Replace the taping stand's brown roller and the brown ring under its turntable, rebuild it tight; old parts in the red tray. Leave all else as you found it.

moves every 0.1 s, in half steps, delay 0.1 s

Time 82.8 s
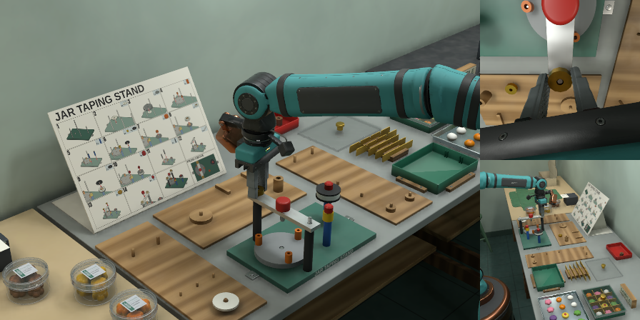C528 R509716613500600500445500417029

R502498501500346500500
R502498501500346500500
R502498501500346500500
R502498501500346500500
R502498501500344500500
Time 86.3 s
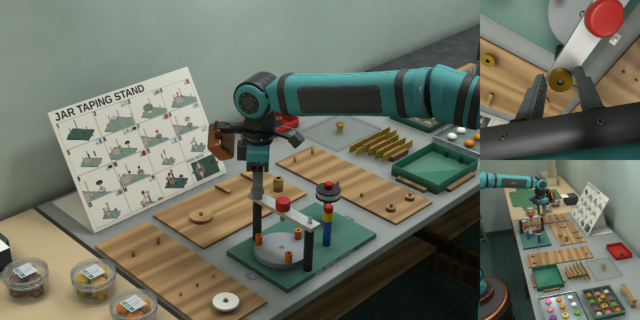C528 R509716613500600500495500400037

R500498500500654500500
R500498500500654500500
R502498501500654500500
R502498499500654500500
R502498499500654500500
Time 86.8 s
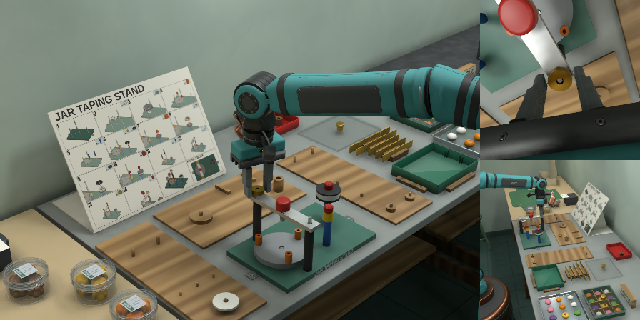C528 R509716613500600500407500464037

R502498499500654500500
R502498499500654500500
R501498498500654500500
R501498498500654500500
R500498500500654500500
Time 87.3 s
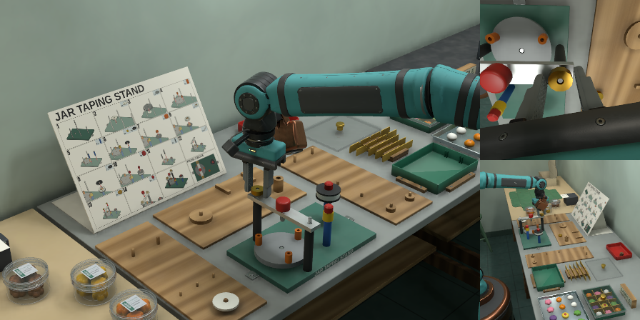C528 R509716613500600500416500554037

R502498501500654500500
R502498501498646499500
R502498499498608499500
hold
R502496499500526500500
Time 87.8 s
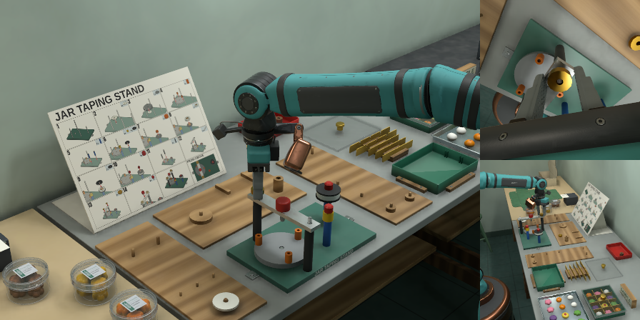C528 R509716613500600500499500600037

R502496499500508500463
hold
hold
hold
R502498501500492500500
R502498501500454500500
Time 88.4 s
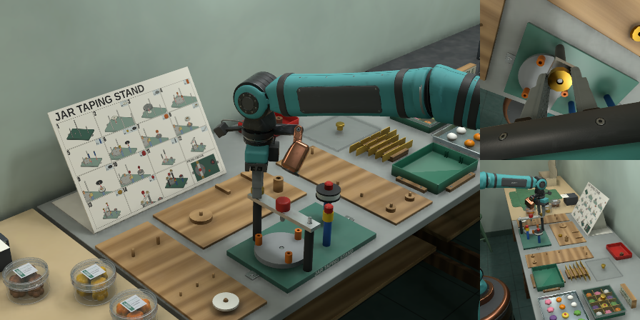C528 R509716613500600500511500599029

R502498501500408500500
R502498501500372500500
R502498501500354500500
R500498500500348500500
R501498498500346500500
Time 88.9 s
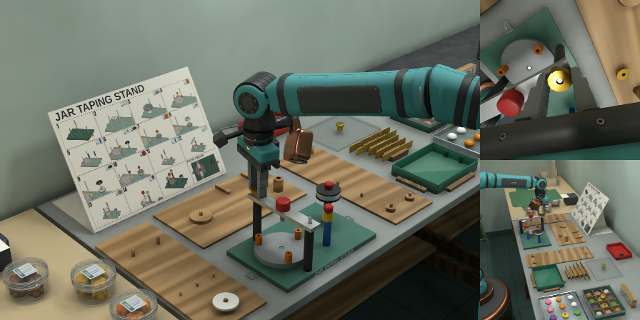C528 R509716613500600500446500584029

R502498499500346500500
R502498499500346500500
R502498499500346500500
R502498499500346500500
R502498499500346500500
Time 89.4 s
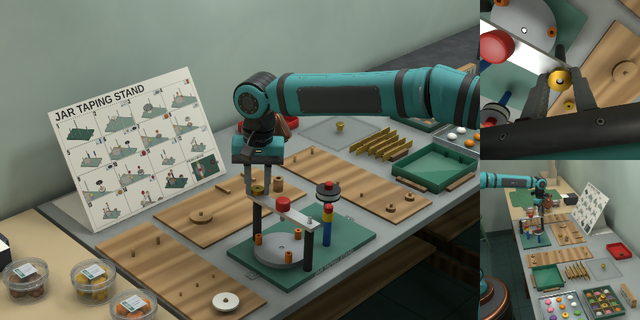C528 R509716613500600500400500495029

R502498499500346500500
R502498499500346500500
R502498499500346500500
R502498499500346500500
R502498499500346500500
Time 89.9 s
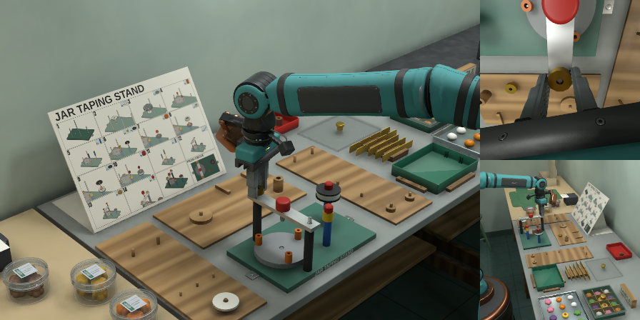C528 R509716613500600500445500416029

R502498499500346500500
R502498499500346500500
R502498501500346500500
R502498501500346500500
R502498501500346500500
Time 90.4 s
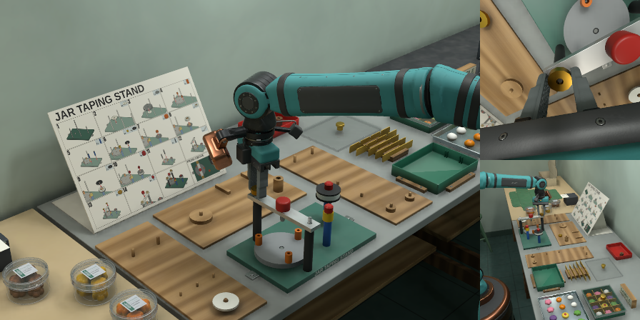C528 R509716613500600500554500416029

R502498501500346500500
R502498501500346500500
R502498501500346500500
R502498501500346500500
R502498501500352500500
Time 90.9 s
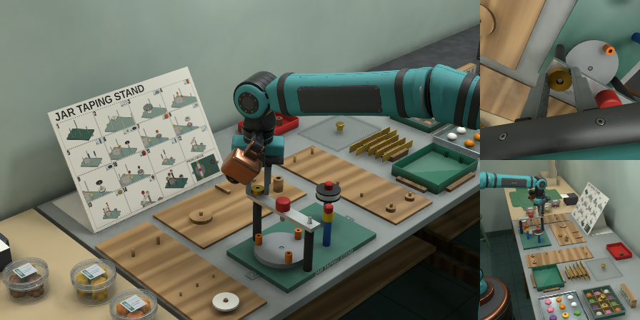C528 R509716613500600500600500494029

R502498501500392500500
R502498501500436500500
hold
hold
hold
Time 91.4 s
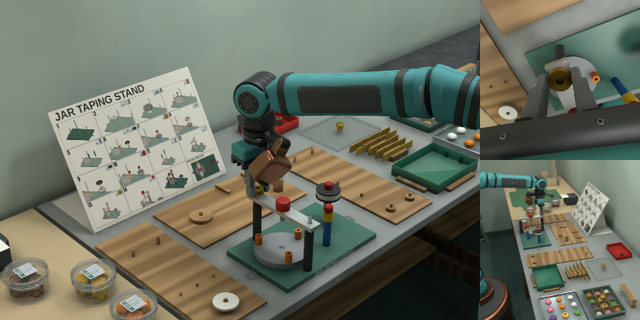C528 R509716613500600500581500559029

hold
R502498501500502500510
R502498501500502500508
hold
hold
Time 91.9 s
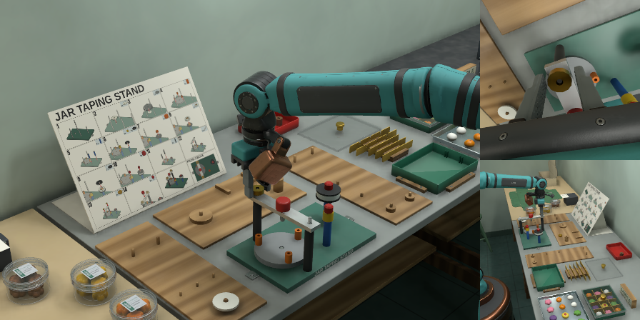C528 R509716613500600500581500559037

R502496499500508500500
R501498498500546500500
R501498498500592500500
R501498498500628500500
R502498501500646500500
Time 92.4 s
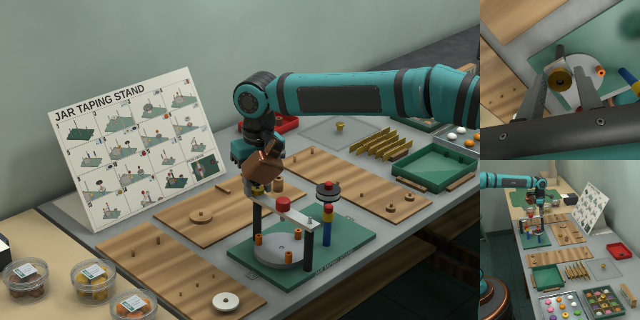C528 R509716613500600500594500534037

R502498501500652500500
R502498501500654500500
R502498499502654501500
R502496499502654501500
R502496499502654501500
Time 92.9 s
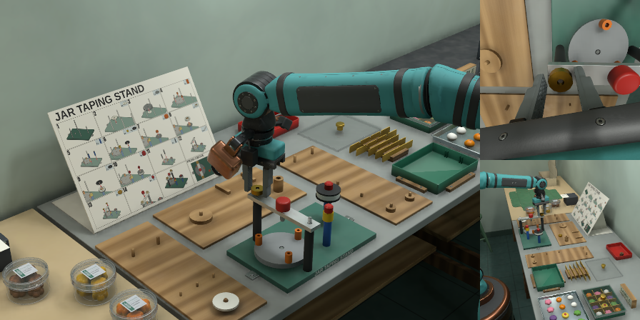C528 R509716613500600500578500437037

R502498499499654502500
R502498499499654502500
R502498499500654500500
R500498500500654500500
R500498500500654500500
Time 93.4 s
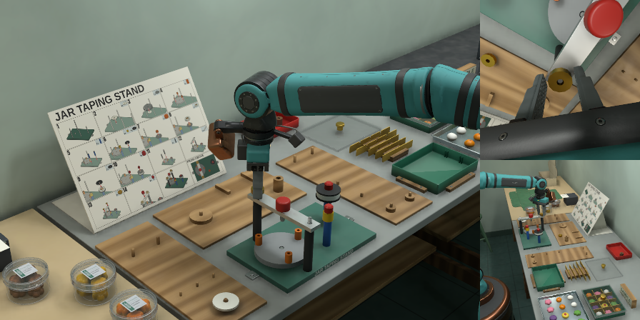C528 R509716613500600500495500400037

R500498500502654501500
R502498499502654501500
R502498499501654498500
R502498499500654500500
R502498499500654500500
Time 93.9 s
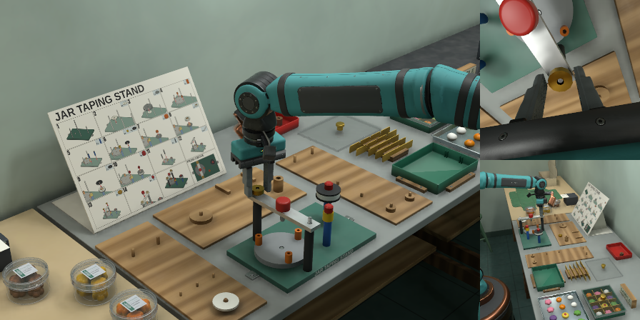C528 R509716613500600500407500464037

R502498499500654500500
R502496499500654500500
R500498500500654500500
R500498500500654500500
R500498500500654500500
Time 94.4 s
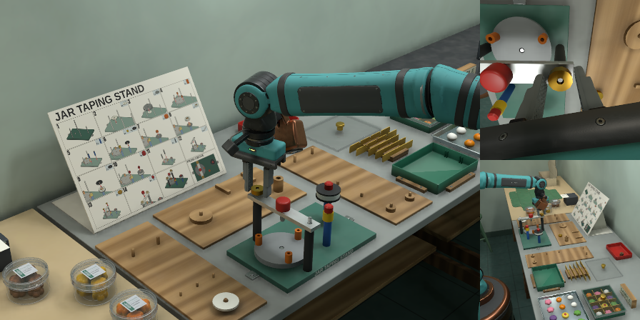C528 R509716613500600500422500563037

R502498499500654500500
R502498499498646499500
R502498499498608499500
hold
R502498501500526500500
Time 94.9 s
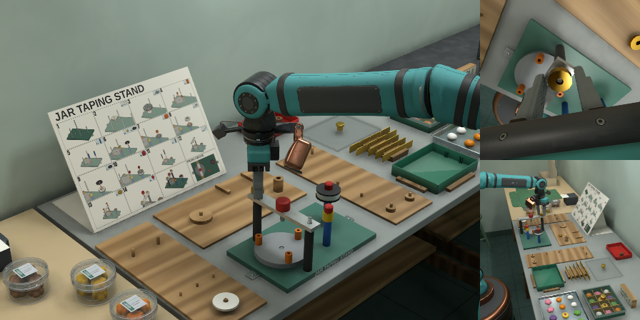C528 R509716613500600500504500600037

R502496499500508500463
hold
hold
hold
R500498500500492500500
R502498501500454500500
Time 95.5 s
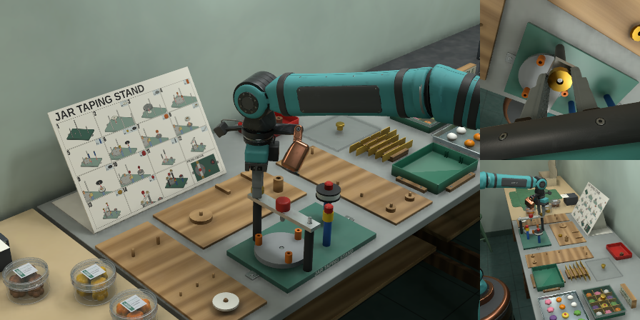C528 R509716613500600500511500599029

R502496501500408500500
R502496501500372500500
R502496501500354500500
R500496500500348500500
R501496498500346500500
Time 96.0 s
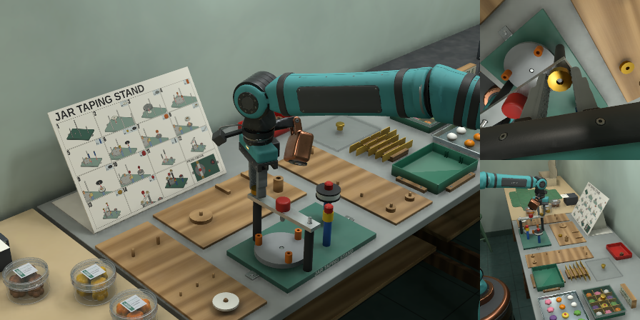C528 R509716613500600500455500589029

R501496498500346500500
R502496499500346500500
R502496499500346500500
R502496499500346500500
R502496499500346500500
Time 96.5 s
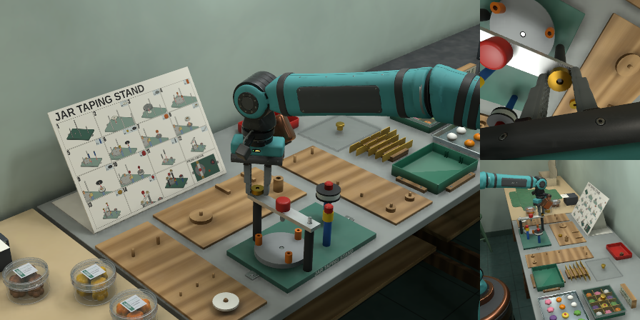C528 R509716613500600500401500516029

R502496499500346500500
R502496499500346500500
R502496499500346500500
R502496499500346500500
R502496499500346500500
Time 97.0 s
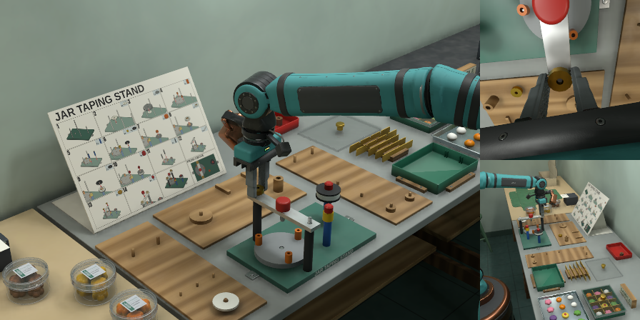C528 R509716613500600500437500423029

R502496499500346500500
R502496499500346500500
R502496499500346500500
R502496501500346500500
R502496501500346500500
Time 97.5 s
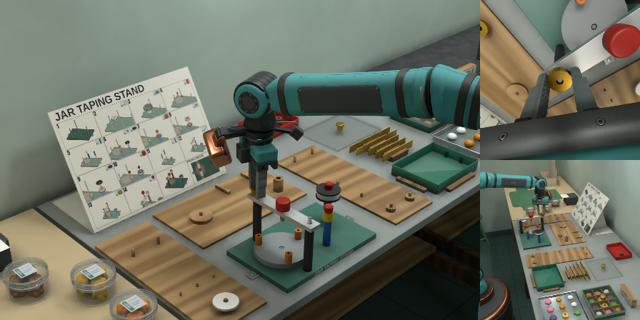C528 R509716613500600500545500411029

R502496501500346500500
R502496501500346500500
R502496501500346500500
R502496501500346500500
R502496501500352500500
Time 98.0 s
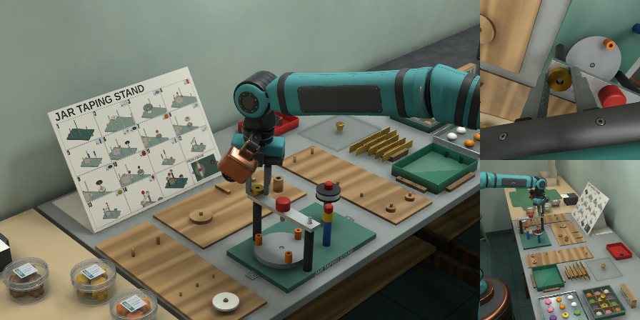C528 R509716613500600500600500494029

R502496501500392500500
R502496501500436500500
hold
hold
hold
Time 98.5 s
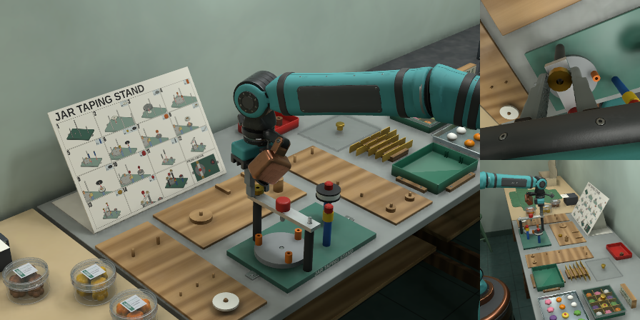C528 R509716613500600499581500558029

hold
R502498501500502500510
R502498501500502500508
hold
hold
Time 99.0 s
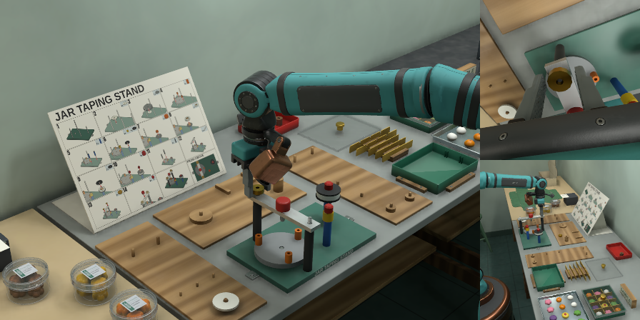C528 R509716613500600499581500559037

R501498498500508500500
R501498498500546500500
R501496498500592500500
R502496499500628500500
R502498501502646501500
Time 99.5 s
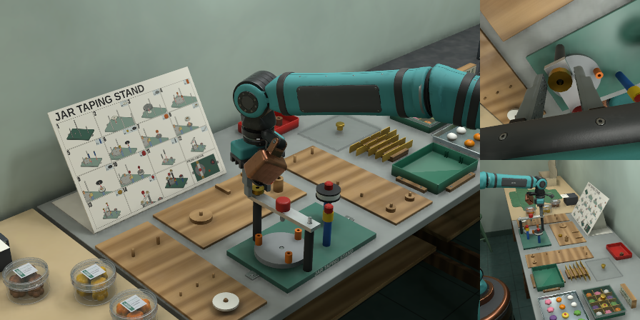C528 R509716613500600499591500542037

R502498501502652501500
R502498501500654500500
R502498499500654500500
R502498499500654500500
R502498499500654500500
